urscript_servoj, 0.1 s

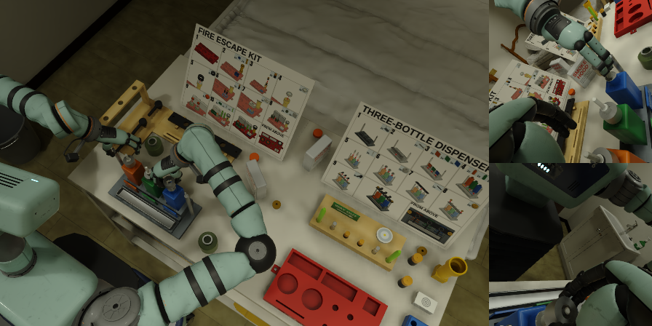R joints 89 55 -57 102 156 -100 -32, 430 -75 192, 0 1 -100, -64 77 1, 24, tips 13 20 104, 20 56 106, 5 57 105. L joints 98 69 -63 133 101 -77 68, 429 73 216, 1 0 -100, -71 71 -1, 53, tips 12 -7 104, 20 -72 105, 5 -72 105. Torso joints 171. Base. Camera 159 -490 1192, 38 24 -89, 54 -84 0
servoj([1.5598, 0.9580, -0.9997, 1.7838, 2.7196, -1.7430, -0.5518]) # right
rq_move(179) # right
set_thumb([0.013, 0.020, 0.104]) # right
set_index([0.020, 0.056, 0.106]) # right
set_middle([0.005, 0.057, 0.105]) # right
servoj([1.7135, 1.2117, -1.0943, 2.3160, 1.7702, -1.3447, 1.1901]) # left
rq_move(89) # left
set_thumb([0.012, -0.007, 0.104]) # left
set_index([0.020, -0.072, 0.105]) # left
set_middle([0.005, -0.072, 0.105]) # left
set_torso([0.171])
set_base([0.000, 0.000, 0.0000])

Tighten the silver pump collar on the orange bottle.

servoj([1.5480, 0.9543, -1.0002, 1.7881, 2.7038, -1.7351, -0.5569]) # right
rq_move(225) # right
set_thumb([0.016, 0.041, 0.098]) # right
set_index([0.018, 0.045, 0.103]) # right
set_middle([0.005, 0.047, 0.102]) # right
set_thumb([0.012, -0.007, 0.105]) # left
set_index([0.020, -0.073, 0.105]) # left
set_base([0.000, 0.000, -0.0002])
